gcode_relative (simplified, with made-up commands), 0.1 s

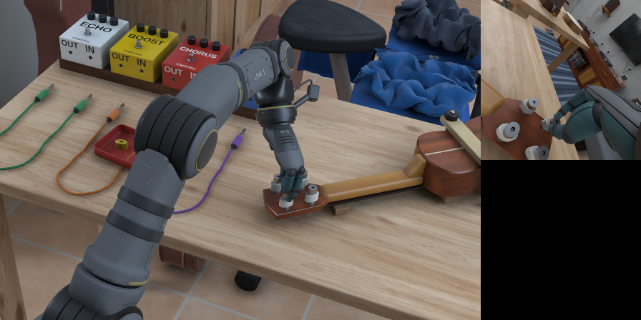R 484 5 77, 1 0 -100, -59 -81 -1, 3, tips 13 29 104, 13 50 105, 6 38 53. Base. Camera -300 -484 878, 62 47 -63, 63 -77 5

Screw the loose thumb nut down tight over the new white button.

G91 G1 X0.1 Y0.3 Z-0.1 A0.0 B-0.2 C-0.2 S0.0
